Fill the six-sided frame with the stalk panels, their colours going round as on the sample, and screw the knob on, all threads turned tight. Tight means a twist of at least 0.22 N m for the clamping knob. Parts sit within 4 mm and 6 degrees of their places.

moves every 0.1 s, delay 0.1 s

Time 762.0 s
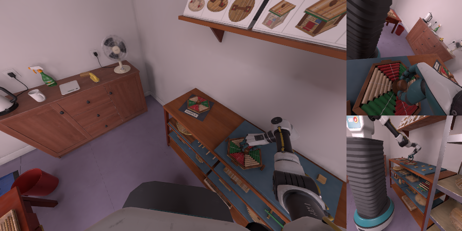C549 R611674331501600500403501526028t514525624i524568626m506567625r490541564l479539558e592611264

R498498499501553501500m500493498r500500497
R497497500501550501500t503512497l500500498
R497497500501547500500t503513497r500500497l500500498
R498498500501546500500
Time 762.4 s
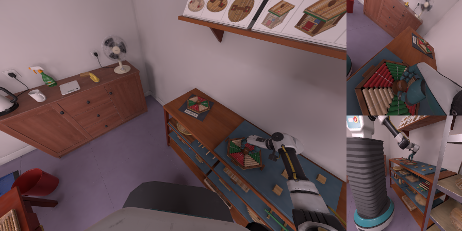C549 R611674331500600499443501582027t514525624i524567625m506566625r490541561l479540555e596615241

R498498500501545500500i499493498r500501497l500501498
R499498500501546500500
R498498501501547499500
R499498501500548499500t504513497r500501498l500501498
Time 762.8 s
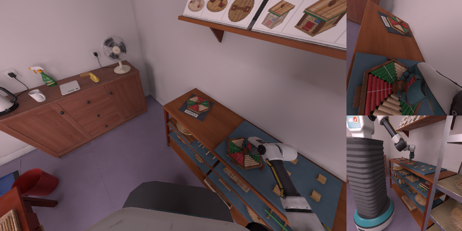C549 R611674331499600500501500600027t514525624i524567625m506566625r490541558l478540553e590621230

R499498501500552499500
R499498501500556499500
R498498501500558499500
R498498501499558499500
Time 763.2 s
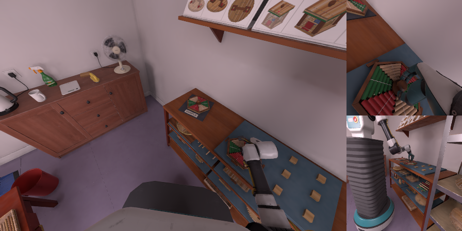C549 R611674331499600500566501575027t515525624i524567625m506566625r490542556l478541551e574630235

R499498501499558499500
R499498502499557499500
R499497502499557499500
R499497501499556499500
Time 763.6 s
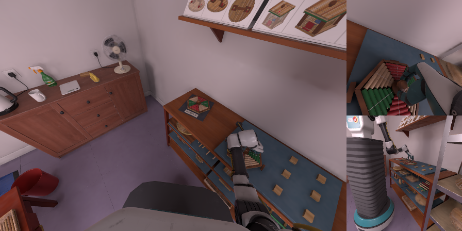C549 R612674331499600501600501506027t515525624i524567625m506566625r490542556l478541551e561632252

R499497501499543499500
R499497501499530499500
R499497501500522500500
R499497501500520500500
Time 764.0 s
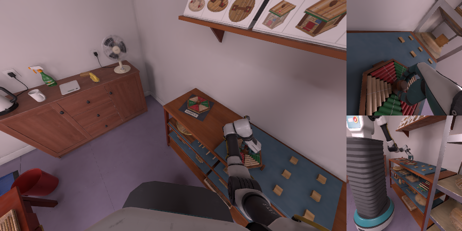C549 R611674331500600500586500448027t514525624i524567625m506566625r490542556l478541551e560626268

R499497501500519500500
R499497501499522500500
R499497501500534500500
R500497501500546500500
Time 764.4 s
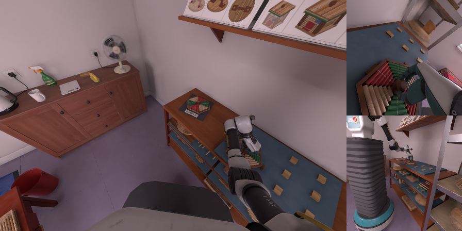C549 R611674331500600500568500426027t515525624i524567625m506566625r490542556l478541551e561621276

R500497501500545500500
R499497500499535500500
R499497500500520500500t505513497r499501499
R499497500500508500500
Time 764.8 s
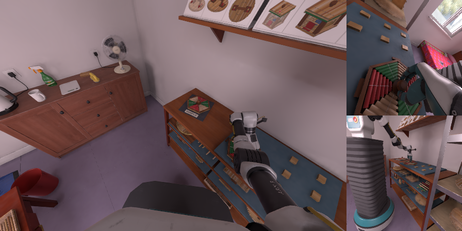C549 R611674331500600500514500401027t514525624i524568625m506567625r490542556l478541551e566607290

R500497499500502500500
hold
R500497500
hold
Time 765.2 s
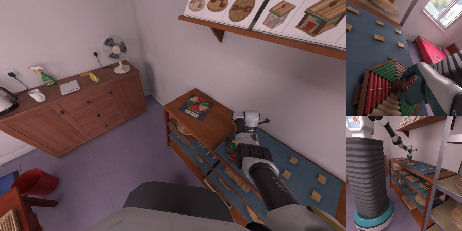C549 R611674331500600500511500401027t515525624i524568625m506567625r489543556l478541551e567606291

hold
R499498499
hold
hold
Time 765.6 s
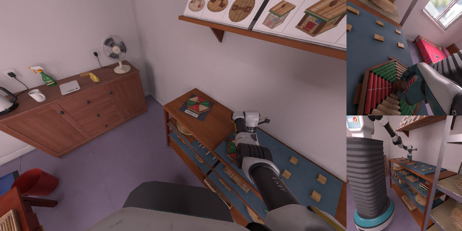C549 R611674331500600500511500401027t516525624i524568625m506566625r489543556l478541551e567606291

hold
R499498499
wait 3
R500498500500499500500t502509498i499494499m500496499
R500497500500495500500t501503500i500498500m500499500
R500497500500486500500t500499500i500501500m500501500
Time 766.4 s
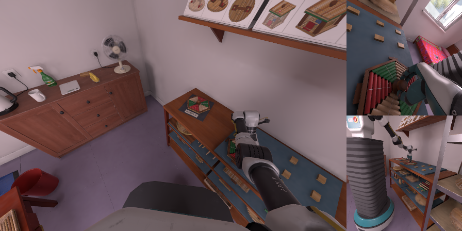C549 R611674331500600500512500401028t516525624i524568626m506567626r489543556l478541551e567606291

R500497500500475500500t500496500i500503500m500503500
R499498500501461500500t500494500i500505500m500506500r500500501
R499498500501450500500i500505499m500507499r500499502l500499501
R498499498500444499500t500497500r500498506l501498505
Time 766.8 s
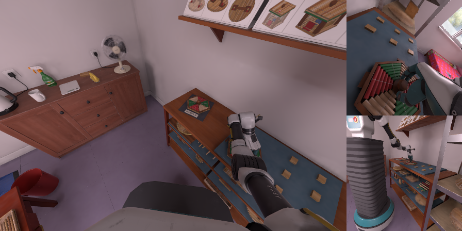C550 R611674331499600501550501413037t516521624i524573626m506572626r490543556l478541551e563614284

R498498498500443499500t499499500i500501500m501502499r500499504
R498499498500443499500m500499500r500499506
R499499499500443499500m500499500r500499505l500500505
R499499499500443500500
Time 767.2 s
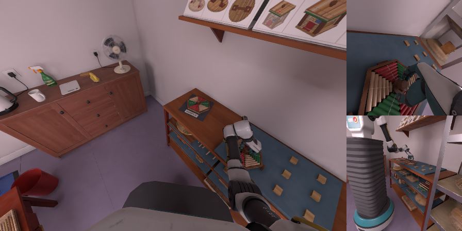C549 R611674331500600500597500474041t515519624i524575626m506575625r490541562l479539556e559628264

R500498499500444500500l501499502
R499499499501444500500r500500501l501500501
R499499499501444500500
R499499499501443500500
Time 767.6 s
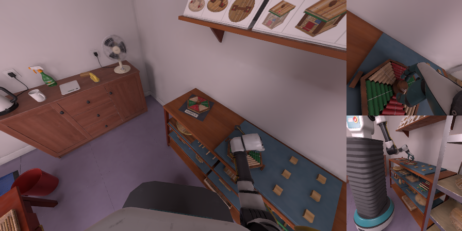C549 R611674331500600500582500558041t515519624i524575626m506575625r490540566l479539559e568632240

R499498500500444501500
R499499500500446501500
R499499501501449501500
R499499500501452501500
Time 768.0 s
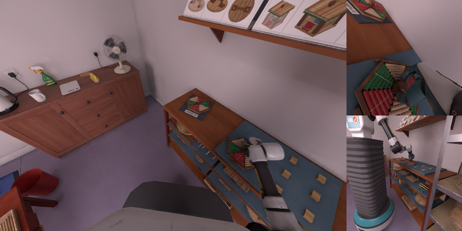C549 R611674331501600499529500596041t515519624i524575626m506575625r490540566l479539559e581627231

R500498500500453501500
R500498500500454501500
R500498501500455501500
R499498500499455502500
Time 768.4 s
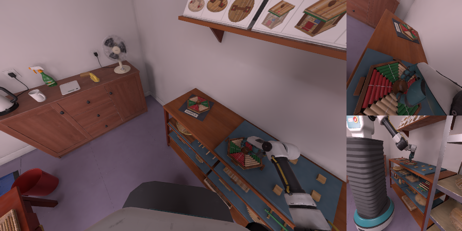C549 R611674331502600500465500594041t515519624i524575626m506575625r490540566l479539559e594618233

R500498500499453501500
R499498500499450501500
R499498500499448501500
R498497501499448501500
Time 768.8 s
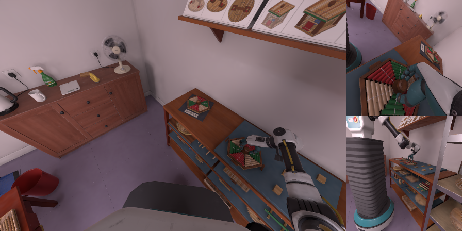C549 R611674331502600501415501552041t515519624i524575626m506575625r490540566l479539559e595614250

R497497500499452501500
R496497500499460501500
R497496498498471501500
R497496498499484500500
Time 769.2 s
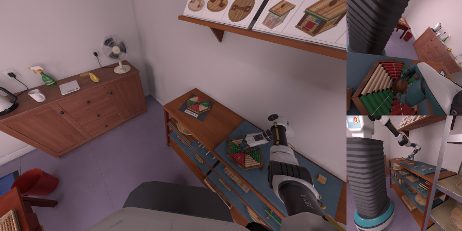C550 R611675331500600501400500494041t515519624i524575626m506575625r490540566l479539559e588607274

R498496497499494500500
hold
R498497498
hold
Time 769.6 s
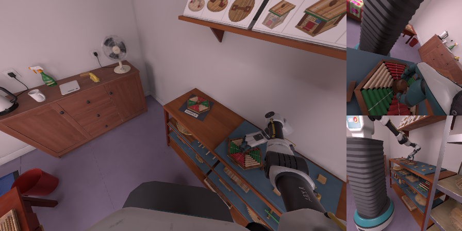C549 R611674331500600500401500484041t515519624i524575626m506575625r490540566l479539559e586603281

hold
hold
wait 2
R498497498
hold
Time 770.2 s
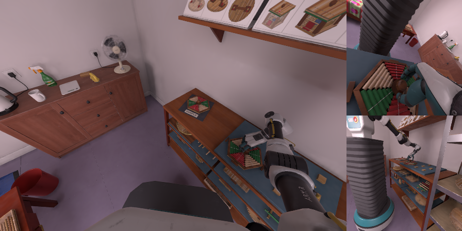C549 R611674331500600500401500485041t515519624i524575626m506575625r490540566l479539559e586602281

hold
R498498497t500503500i500495500m500497500
R499498496500501500500t500505500i500494500m500495500
R499498497500502500500i500494500
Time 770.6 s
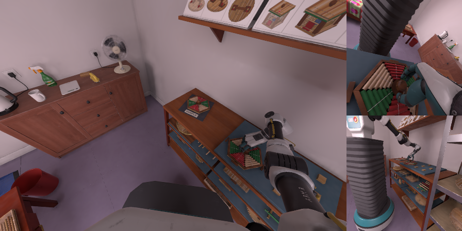C549 R611674331500600500401500485040t515519624i524574626m506574625r490540566l479539559e586603281

R499498498500504500500t500504500i500494500m500495500
R498498499500510500500t500499500i500494500m500495500
R498498498500519500500i499498500
R499498498501532499500m500495500
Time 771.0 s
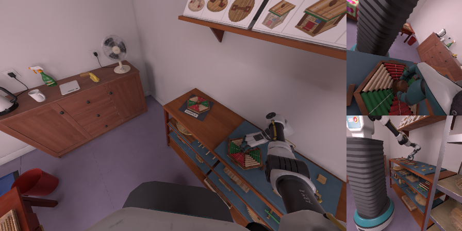C549 R611674331500600500400500492030t515523624i525567626m506568625r490540566l479539560e587605278

R500498498501543499500t501502500i499496499m500499500
R500498498501550500500t501507499i499493499m500497499r500500499l500500499
R500498499501553501500t501512498i499491498m500495498r500500497l500500497
R499498499501553500500t501513497i499491497m500493497
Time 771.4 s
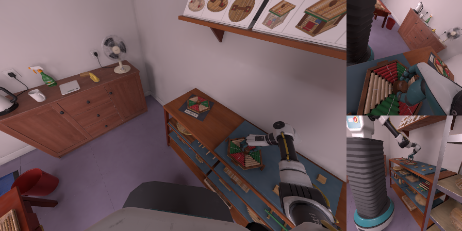C549 R611674331501600500410501543029t515523624i524566626m506568626r490540566l479539559e594613256

R499498499501550500500r500500497
R499498500501547500500r500500497l501501498
R500498500501546500500t503511498l501501498
R499498500501545500500r500500497l501501498
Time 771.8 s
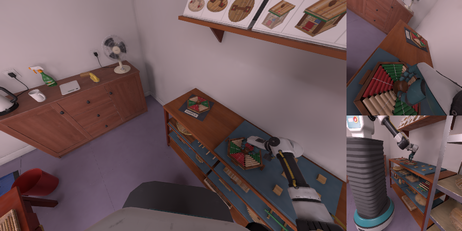C549 R611674331500600499458501591027t514524624i525565625m506568626r490540562l479539556e596616235

R500498499501546499500r500501497l500500498
R500498499500547499500
R500498499500549499500r500501497l500500498
R500499500500553499500
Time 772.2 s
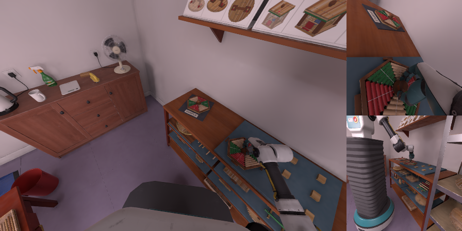C549 R611674331499600500519500598027t515525624i525565625m506567625r490541559l479540554e587623229

R500499500500555499500
R499498499499557499500i498491498r500501499l500501499
R499498499499558499500
R499498499499559499500
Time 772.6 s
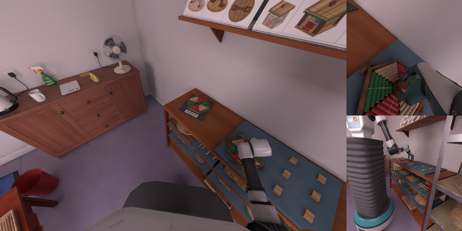C549 R611674331499600501580500560027t515525624i525565626m506567625r490541557l478541552e570632238

R499499499499559499500r500501499l500501499
R498498499498558499500
R498498499498558500500
R498498499499558500500
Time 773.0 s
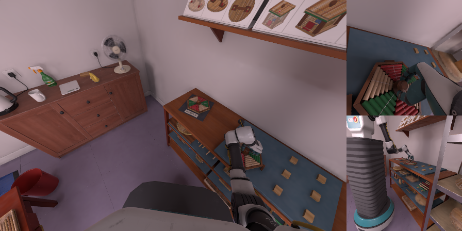C549 R612674331499600501599501484027t516524624i524565626m506567625r490542556l478542551e560631258

R498498499499558500500
R497498499499558500500
R497497499499556500500
R497497499499547500500
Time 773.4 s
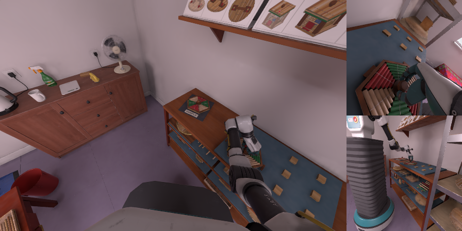C549 R612675331500600501558501419027t515524624i524565626m506567625r490542556l478542551e562619278

R498497499499534501500
R498497499499519501500
R498497499500507500500
hold
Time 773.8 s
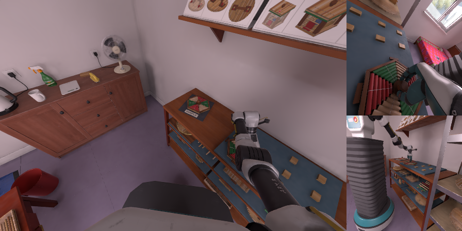C550 R611674330500600500512500401027t515524624i524565626m506567625r490542556l478542551e566607290

hold
Rm500494498r499501500
R498497499500498500500t500505499i499496499m500497499
R498498499500495500500t500499500i500501500m500501500r500499500
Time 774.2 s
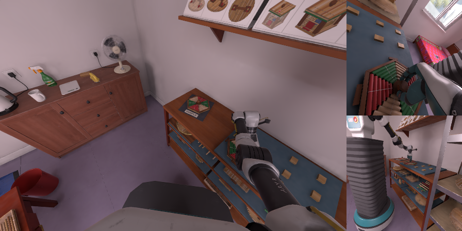C549 R611674330500600500511500401027t516524624i524565626m506567625r490543556l478542551e566607290

R498498499500486500500t500497500i500502500m500502500r501499500
R499498499500475500500t500496500i500504500m500504500
R499498499500461500500t499494500i500509499m500506500r500499502l501499502
R499498499500450500500t499497500i499509499r500499504l500499503
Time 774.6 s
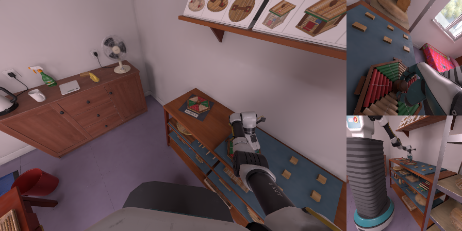C550 R611674330500600500535500406034t516521624i524569626m506570626r491542556l478542551e564612286

R499499498500445499500i499505500r500499507l500499505
R499498498500443499500t500501500i499500500r500499506l500499503
R500498498500443499500l500499502
R500498499500443500500l500500502
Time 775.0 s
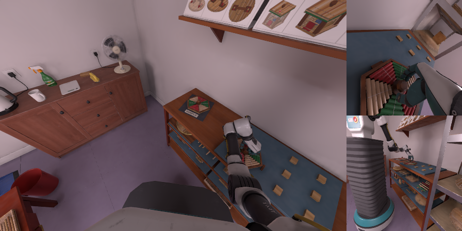C549 R611674331500600500590500456041t515519624i523575626m506575626r491540563l478541555e560626269

R500499499500444500500r500500502
R499499500500444500500
R499499500501443500500r500500502l501499503
R499498500501444500500
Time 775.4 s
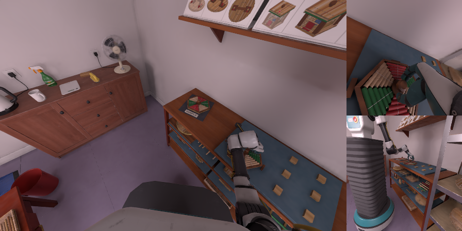C549 R611674331500600499595500532041t515519624i523574625m506575626r491540565l478541557e563632248

R499498499501444500500
R499499500501444501500
R499499500500446501500
R500499501500449501500
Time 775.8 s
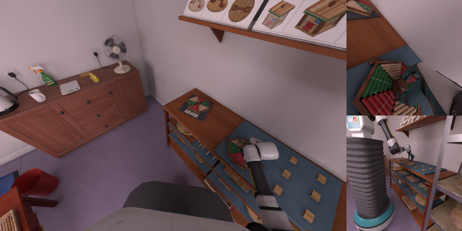C549 R611674331501600499545500589041t515519624i523574625m506575626r491540566l479539560e577629232

R500498501500452501500
R500498500501454501500
R500498500500456502500
R500498500500457502500
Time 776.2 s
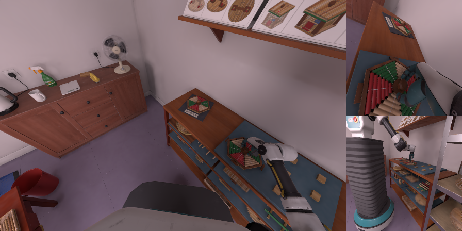C549 R611675330502600500480500598041t515519624i523574625m506575626r491540566l479539560e592619230

R500497501500456501500
R500498501500453501500
R500498501499449501500
R499497501499447501500
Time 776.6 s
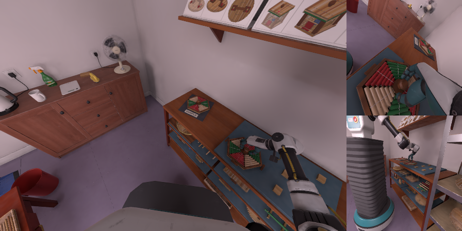C549 R611675331501600501427501568041t515519624i523574625m506575626r491540566l479539560e596615243

R498497501499447501500
R498497500499451501500
R497496499499459501500
R497495498498470501500
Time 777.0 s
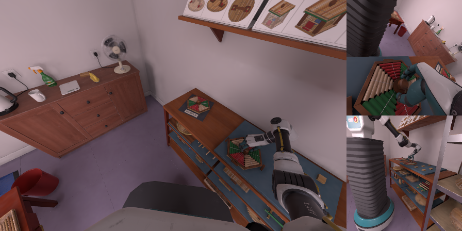C549 R612675331501600501400501505041t515519624i523574625m506575626r491540566l479539560e590610268

R497496498498484500500
R497496498499494500500
hold
hold
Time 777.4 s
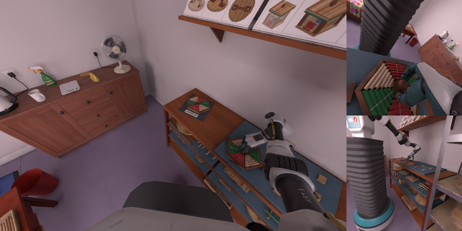C550 R611674331500600500401500484041t515519624i523574625m506575626r491540566l479539560e586604280

hold
hold
hold
hold
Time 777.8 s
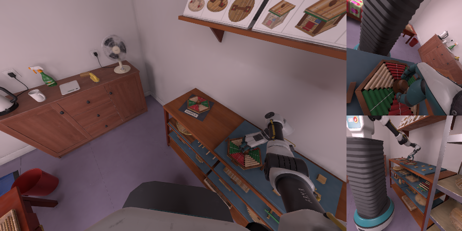C549 R611674331500600500401500485041t515519624i523574625m506575626r491540566l479539560e586604280

R498498499t500505500i500495500m500494500
R497498499500501500500
R497498499500502500500i500495500m500494500
R498498498500504500500t500504500i500495500m500494500
R499497499500510500500t500499500i500495500m500494500
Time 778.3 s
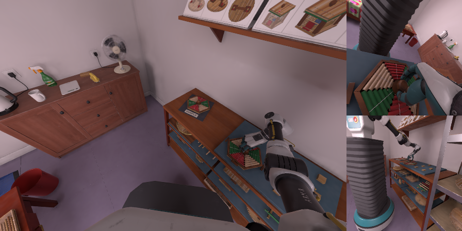C549 R611675331500600500401500486032t515523624i523570625m506569626r491540566l479539560e586604280

R499498499500519500500t500501500i500499500m500499499
R500498498500532499500t501506499i500498499m500497498l500500499
R500499497501543499500t501513497i500497499m500497498r500500497l500500497
R499498497501550500500t502514497i499494499m500494498
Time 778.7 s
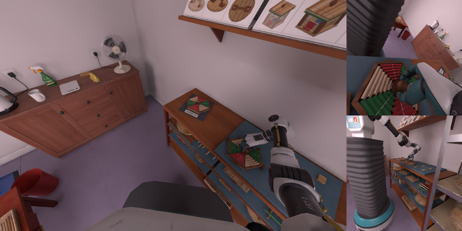C550 R611674331501600500401501511030t515523625i524568626m506567625r491540566l479539559e590609270

R498498498501554501500l501500497
R497498499501553501500t503513497i499493498m499492497r500500497l501501498
R497498500501550500500l501501498
R498498500501547500500i499494498r499500497l500500498
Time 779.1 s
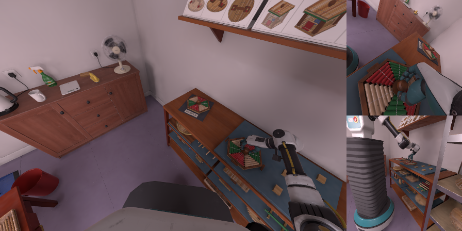C549 R611675331500600499438501578028t514525624i524567625m506567625r491540562l479540556e596616240

R498497500501546500500m500493498r499500497l500500498
R498497500501545500500
R498498500501545500500r500501497l500501498
R498498500501547499500
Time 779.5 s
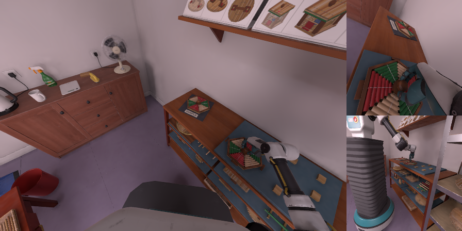C549 R611674331500600499488501599028t514525624i524567625m506567625r490540559l479540553e592619231

R498498500500548499500
R498498500500553499500t504513497r500501499l500501498
R499498500500556499500
R499498500500558499500
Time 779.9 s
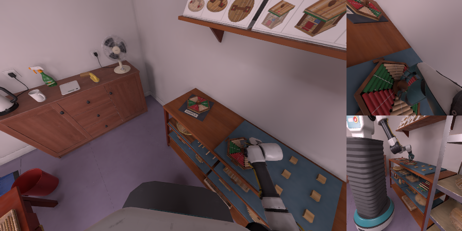C549 R611674331499600500551500586028t514525624i524568625m506567625r490541557l478541552e578628232

R498498501499558499500t503512497r500502499
R498498501499558499500
R498498501499558499500
R499498500499558499500
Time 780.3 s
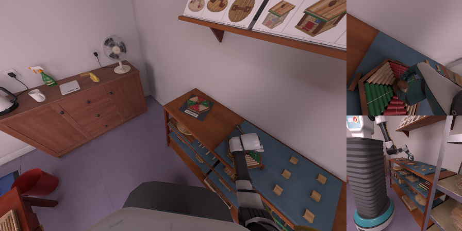C549 R611675331499600501597501524028t516525624i524568625m506567625r490543556l478542550e562633247

R499498500499558500500
R499498500500559500500
R499497500499558500500
R499497500499558500500
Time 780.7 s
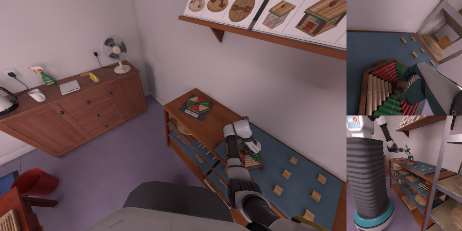C549 R611675331500600501585501447028t516525624i524568625m506567625r490543556l478542550e560626268

R499497500499556500500
R499497500499546500500
R498497499499534500500
R498497499500519500500
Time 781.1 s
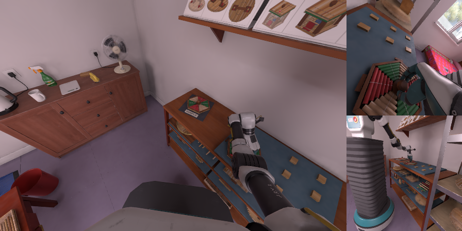C549 R611675331500600500528500404028t516525624i524568625m506567625r490543556l478542550e564611287

R498497499500508500500
hold
Rt501513498
hold
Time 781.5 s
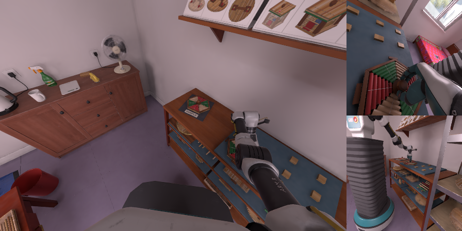C549 R611675331500600500511500401028t516525625i524568625m506567625r490543556l478542550e566606290

hold
hold
R499498500
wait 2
Rt500512497
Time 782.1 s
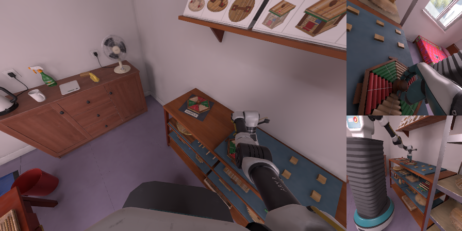C549 R611675331500600500511500401027t516526625i524568625m506567626r490543556l478542550e566606291

hold
Rt500511497
R499497499500499500500t500505499i500496499m500496499
R499497499500497500500t500499500i500501500m500501500
R499498499500490500500t500498500i500503500m500502500
R498498499500480500500t500496500i500505500m500504500
